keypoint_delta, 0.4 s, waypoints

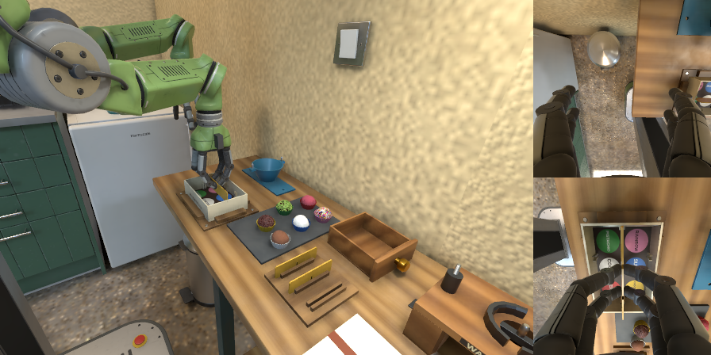R -128 320 615, 0 100 0, 82 0 58, 0, tips 18 -6 146, 18 8 146, -18 7 147, -18 -6 146. L -249 231 871, 1 100 0, 56 -1 -83, 126, tips 18 74 147, 18 -74 147, -18 -74 147, -18 74 147. Base. Camera 388, 1 45 89, 100 -3 0

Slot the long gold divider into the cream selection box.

R500527501500499500500499500t500509496i500486493m500484492r500514493 L500500500 B500500500
